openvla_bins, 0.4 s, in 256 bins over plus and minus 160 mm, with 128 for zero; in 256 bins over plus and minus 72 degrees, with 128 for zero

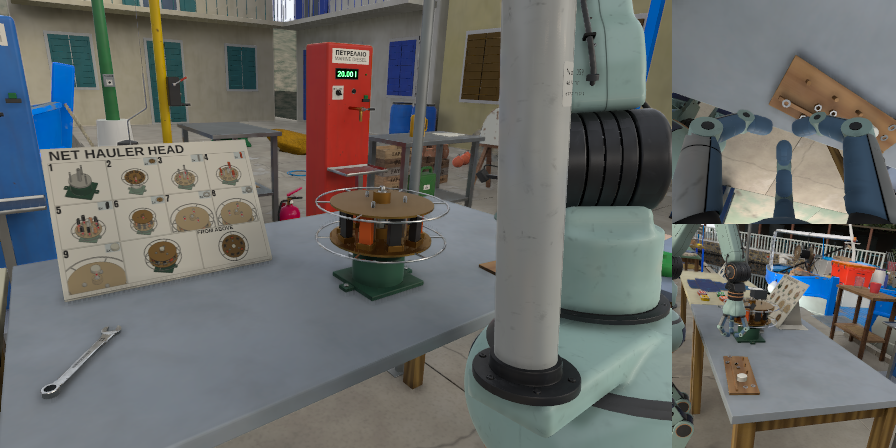R 389 21 921, -3 95 31, 89 -11 44, 24, tips 0 -23 133, 16 9 133, -16 9 133. Base. Camera 403, 2 -95 -31

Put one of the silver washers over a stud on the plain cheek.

130 158 138 128 128 128 29 128 132 129 128 128 128 127 128 128 128 128 128
